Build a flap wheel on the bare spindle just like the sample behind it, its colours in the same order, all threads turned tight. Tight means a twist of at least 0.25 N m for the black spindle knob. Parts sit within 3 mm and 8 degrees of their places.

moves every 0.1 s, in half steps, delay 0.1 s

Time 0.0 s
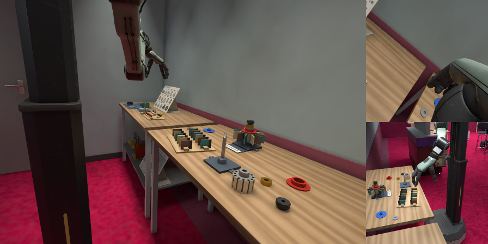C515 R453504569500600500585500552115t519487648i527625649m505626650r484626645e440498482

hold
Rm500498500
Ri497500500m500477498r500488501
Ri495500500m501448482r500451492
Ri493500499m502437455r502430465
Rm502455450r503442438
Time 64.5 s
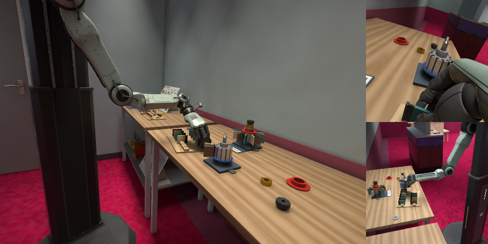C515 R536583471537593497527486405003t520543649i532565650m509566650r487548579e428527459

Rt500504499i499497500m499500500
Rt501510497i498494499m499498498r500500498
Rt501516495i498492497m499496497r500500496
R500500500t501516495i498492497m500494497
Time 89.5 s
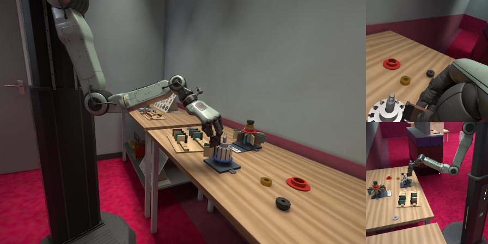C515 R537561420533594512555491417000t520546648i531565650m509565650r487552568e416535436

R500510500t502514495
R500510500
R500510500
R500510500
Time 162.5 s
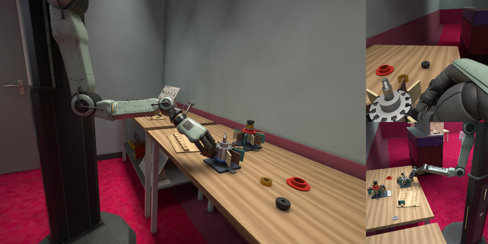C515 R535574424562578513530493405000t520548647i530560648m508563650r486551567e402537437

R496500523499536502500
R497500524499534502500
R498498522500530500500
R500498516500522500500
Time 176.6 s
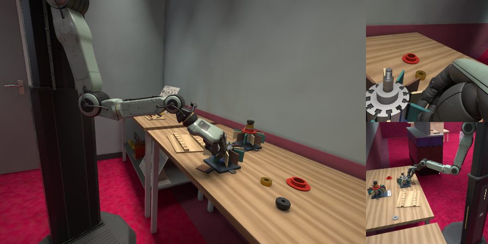C515 R540575415533591525577490437000t519547648i531566649m508565650r486551567e411536432

R504502498500488500500
R505502496500484500500
hold
hold
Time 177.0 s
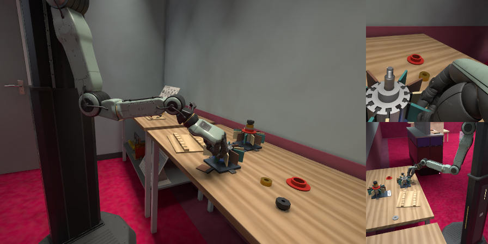C515 R540575414530591528582490444000t520547648i531566649m508565650r486551567e412535430

hold
R495500504500508500500
R491500507500514500500
R495500504498504499500
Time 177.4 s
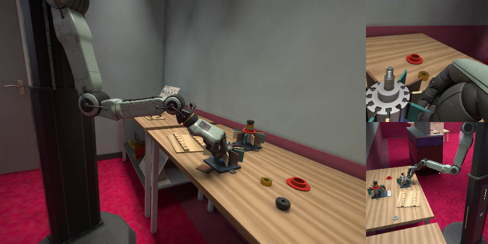C515 R540575415532591526579490439000t520547648i531566649m508565650r486551567e411536431

R500500500498492499500
R504500498499486502500
R505500496501486503500
R504502498500492500500
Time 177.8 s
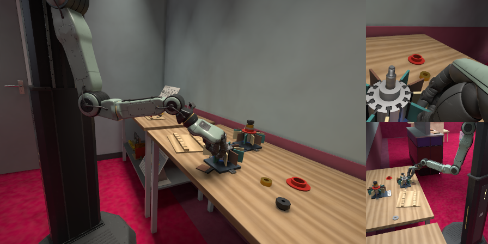C515 R540575414529591528584490446000t520547648i531567649m508565650r486551567e412535430

hold
hold
R500500500
R501500498502498501500
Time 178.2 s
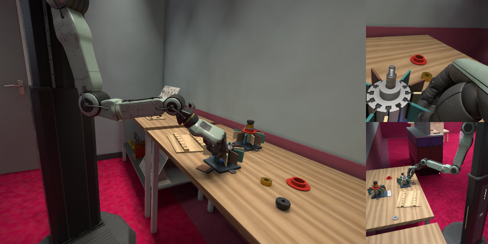C515 R540575414529591528584489447000t520547648i531567649m508565650r486551567e412535430

R503502499502494501500
R504502498500490500500
R502500497500490500500
R504500498500492500500
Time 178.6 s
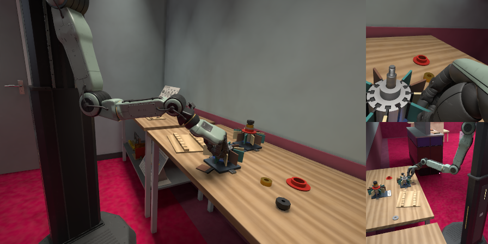C515 R541575414527591531587490452000t520547648i531567649m508565650r486551567e414535429

hold
hold
hold
Rt500507498i499496499m500496498
Rt499500500i500499500m500499500
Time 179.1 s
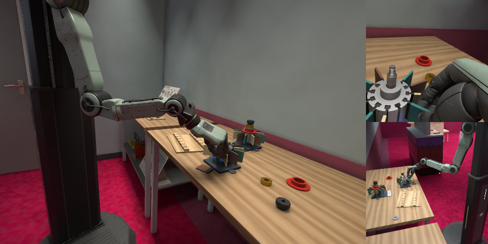C515 R541575414527591531588490454002t520545649i531567650m508565650r486551567e414535429

Rt500499500i500501500m500501500
hold
Rt500500499i500501500m500501500
Rt500499500i500501500m500501500
Rt500495500i500505500m500506500r500500501
Rt500494500i500505500r500498506
Rt500496500r500499506
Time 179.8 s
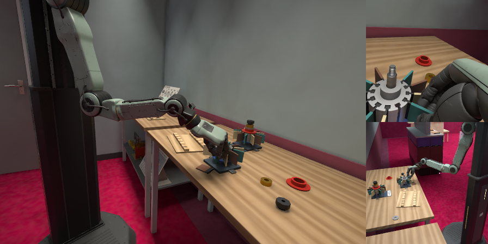C515 R541575414527591531588490454012t520540649i531572650m508571650r486551569e414535429

Rt500499500i500501500r500499506
R500490500r500499506
R500470500r500499506
R495460501498506499500r500499504
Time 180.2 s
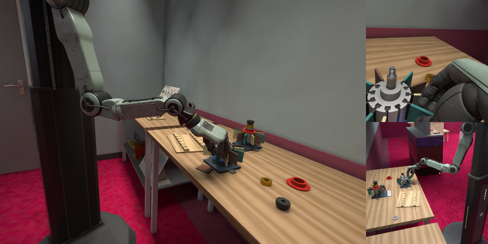C515 R541572414527591531588490454014t520539649i531573650m508572650r486549578e415535429

R486468503497518501500
R479482504497528501500
R476492504497534501500
R477496507497534501500
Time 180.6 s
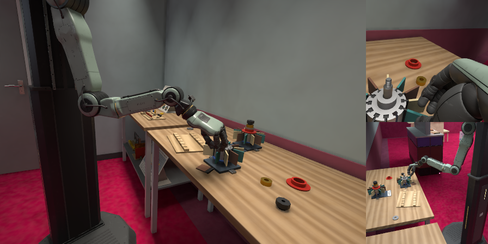C515 R537567414532592523577489437014t520539649i531573650m508572650r486548579e410536432

R477500507497534501500
R478500505497536501500
R478500505496536502500
R478498505496534502500
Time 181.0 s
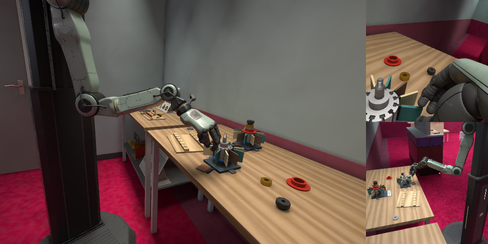C515 R532567415537592512557487419014t520539649i531573650m508572650r486548579e406537435

R478500505498534503500
R478508505498536503500
R483520506498534503500
R490540505499526502500
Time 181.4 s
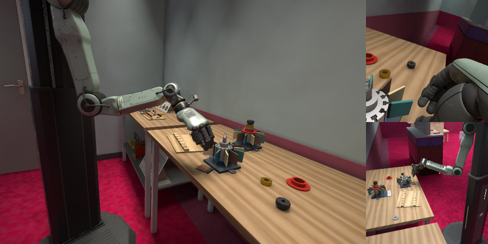C515 R527569415537593500534487407014t520539649i531573650m508572650r486548579e407536437

R499566506499512502500
R507576504
R511568504
R511552504500500500500
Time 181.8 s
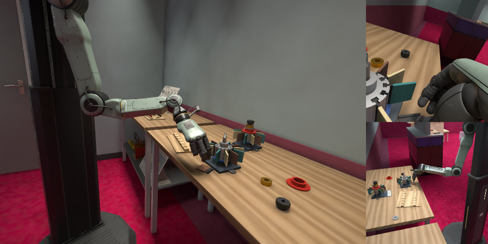C515 R529586416536593498529486405014t520539649i531573650m508572650r486548579e409536438

R510534506
R509518505
R503508502
R500502500
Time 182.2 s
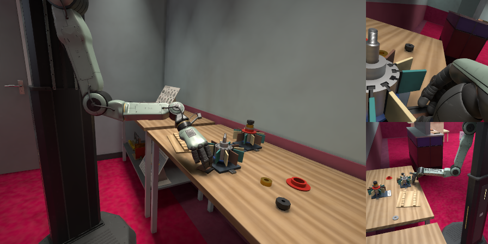C515 R530589417537593497528486405014t520539649i531573650m508572650r486548579e411536438

hold
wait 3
R500504500
R500506500
R500508500
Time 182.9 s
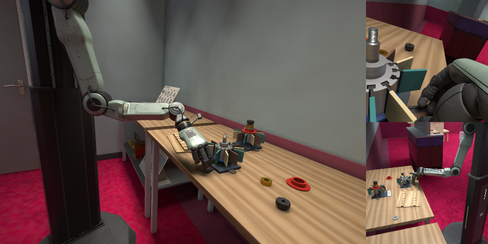C515 R530590417536593498529486405014t520539649i531573650m508572650r486548579e411536438

R500508500
R500512500
R500500500
hold
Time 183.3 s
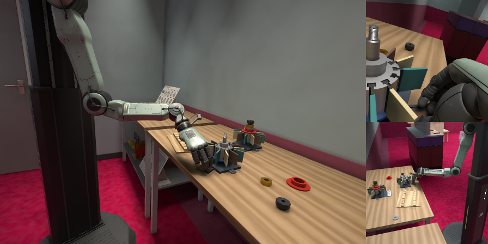C515 R530590417537593498529486405014t520540648i531573650m508573650r486548579e411536438

hold
hold
hold
hold
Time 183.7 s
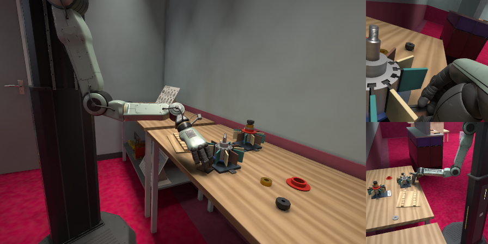C515 R530590417536593498529486405014t520540648i531573650m508573650r486548579e411536438

Rt499499500
R501502498
R500504500
R498506499
hold
Rt499499501
hold
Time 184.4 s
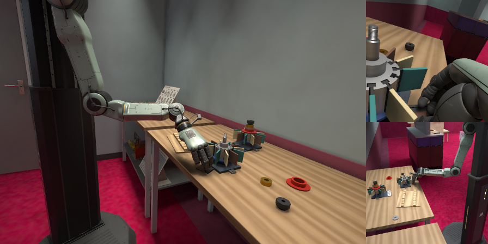C515 R530590417537593498529487405014t520540649i531573650m508573650r486548579e411536438

hold
R500506500
hold
R501506498503500502500
R500508496510500503500
hold
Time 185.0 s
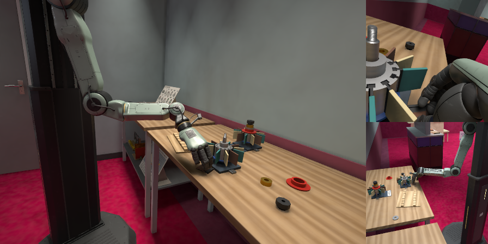C515 R530590417536593501529490405013t520540649i531573650m508572649r486548579e412536438

hold
R500506500m500501501
hold
Rm500502501
Rt499498499
hold
R498506499502498501500
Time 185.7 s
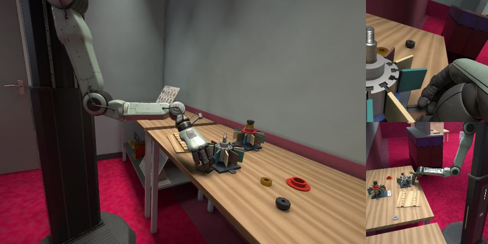C515 R530590417535593502529491405014t519539649i531573650m508572649r486548579e412535437

R496506500502494501500t500499500i500501500
R492506502500488500500t501504499i500499499m500499500
R489506503500484500500t501509498i499496499m500497499r500500497
R486506503502480501500t502514497i499494499m499494498r500500496
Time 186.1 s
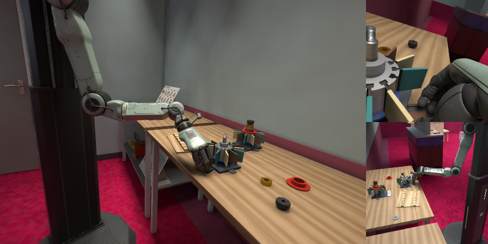C515 R529590417535594504535491407013t519540648i531573649m508572649r486548579e408536437

R486506503502476501500t501512497i499495499
R487506506500474500500t500493502i501503501m500504502r500500503
R487506506500474500500t499489503
R487506506502474501500m501508504
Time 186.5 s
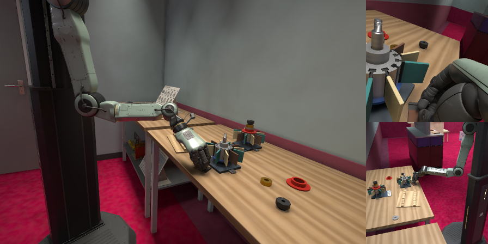C515 R527590419533594510552491415004t520546647i530570649m508569648r487548578e402537436

R489506507503472499500
R489508507501472498500m500505503
R489510510500474500500
R489510510502474501500m500502502
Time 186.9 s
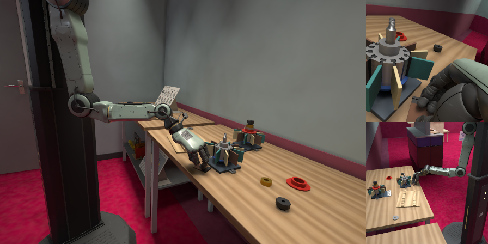C515 R524590420531593517568490427015t520540648i531572650m508575650r486548580e397538435

R489510510502472501500m500500501
R491508511502472501500
R491508511503474502500
R492508509503474502500m499499501
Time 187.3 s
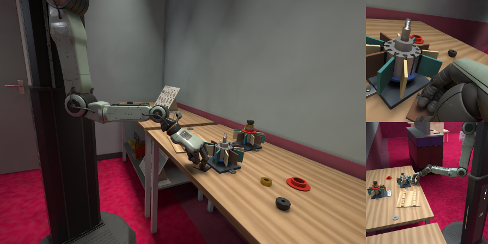C515 R522590423527594523582490443015t520540648i531572650m509575650r486548580e395538435

R494508510502476501500
R494508510502480501500m500499501
R493508508502482501500
R495508504
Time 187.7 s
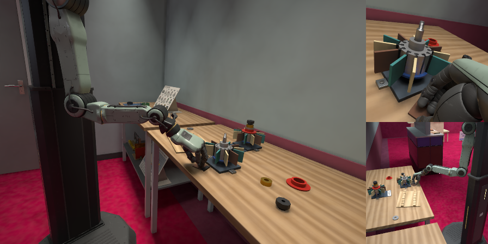C515 R521590425523593527590490458014t520540648i531572650m508573650r486548580e395538434

R498508503501496503500
Rm500501500
R499508502502500501500
hold
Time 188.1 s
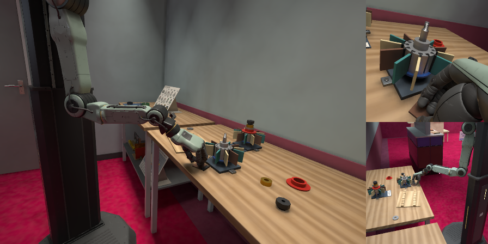C515 R521590425522594528591491461014t520540648i531572650m508573650r486548580e395538434

R500500500500500500500
R498492499501504503500
R495484497502510504500
R492482493502520504500
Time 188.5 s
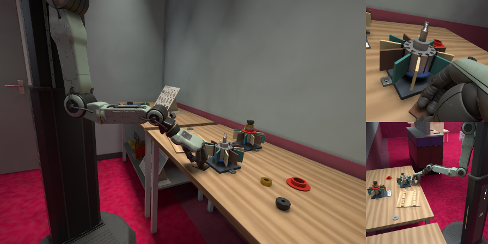C515 R521589425521594528591492458014t520540648i531572650m508573650r486548580e395538435

R490484489502528504500
R489484487502530504500
R490484485502532504500
R492484486502532504500
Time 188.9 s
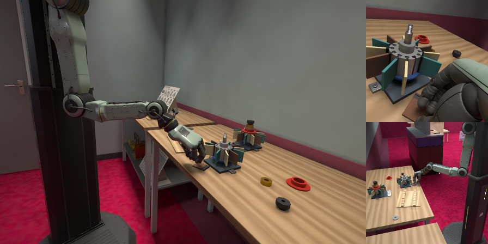C515 R518585422525594525580495440014t520540648i531572650m508573650r486548580e393538435

R489486487502530504500
R492488490502524504500
R495492492501516503500
R499496497499508502500
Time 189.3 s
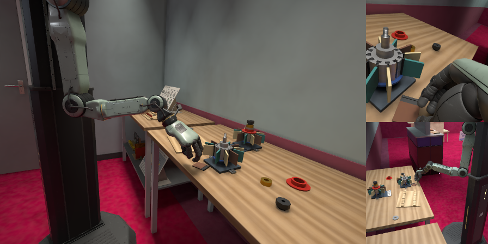C515 R517582419527594522566498424014t520540648i531572650m508573650r486548580e393538435

R500500500
hold
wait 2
Rt500496501i500506502m500497498
Rt499482503i498520504m498486486
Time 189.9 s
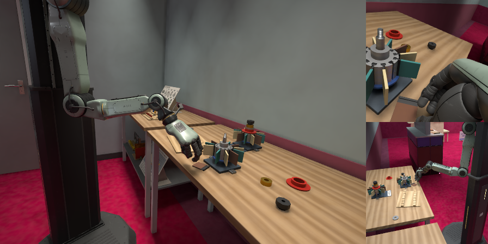C515 R516582419527594521564499423014t520540648i531573650m508573650r486548580e393538435

Rt499465503i496534503m498478465
Rt500459499i490541497m500483454
Rt501470497i491531495m501495458
Rt501481496
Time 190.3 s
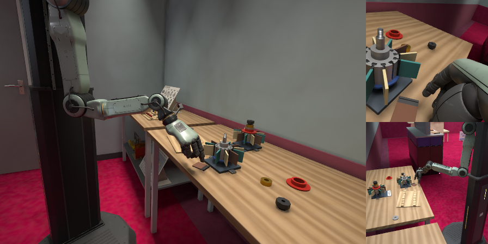C515 R516582419527594521564499423063t519501651i524614652m507550606r486548580e393538435

Ri498506498
hold
Rm500500499
hold
